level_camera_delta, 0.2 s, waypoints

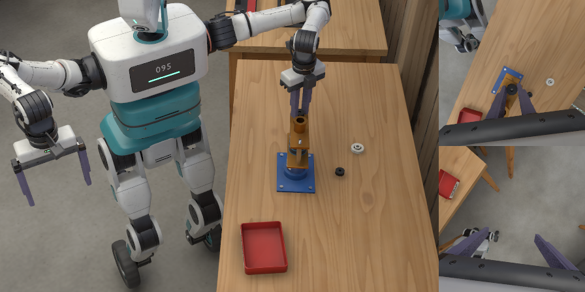R -405 1108 983, 0 100 0, -89 0 -45, 128. L 217 1268 1427, 0 100 0, 86 0 52, 28. Camera 2301, -2 70 71, 100 2 0

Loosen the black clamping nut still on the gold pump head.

R500500500500500500500 L500500500500447500472
